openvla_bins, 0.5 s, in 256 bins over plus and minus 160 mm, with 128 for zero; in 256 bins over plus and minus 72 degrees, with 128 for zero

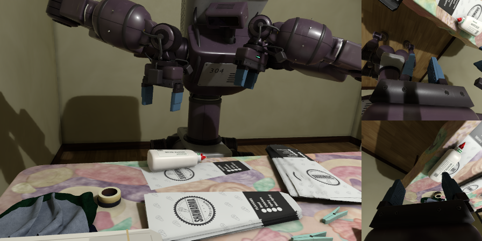R -55 -48 748, -10 96 24, 86 21 -47, 84. L 202 -118 858, -25 96 13, -84 -15 -52, 32. Camera 313, 5 -96 -27

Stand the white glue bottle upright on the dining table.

177 172 107 123 176 143 228 128 128 127 123 109 135 86
